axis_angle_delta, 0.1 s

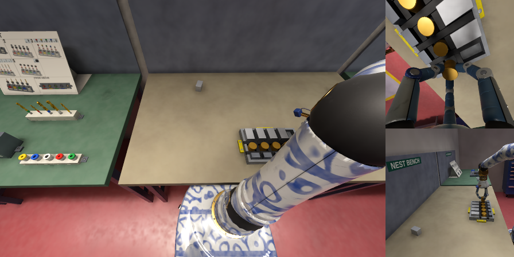R 287 -282 939, -2 1 -100, 52 -85 -2, 26, tips 0 -20 146, 19 10 146, -19 11 146. Base. Head 0 55. Camera 12 151 1416, 57 0 -82, 0 -100 0

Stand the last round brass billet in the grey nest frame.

position: 0.1 -0.3 -0.7; rotation: 0.02 1.00 -0.01 0.4; gripper: 1.2; thumb: 0.0 1.1 -0.5; index: -1.5 -0.8 -0.7; middle: 1.6 -0.8 -0.8
base: 0.0 0.0 0.0
head: -0.1 -0.1
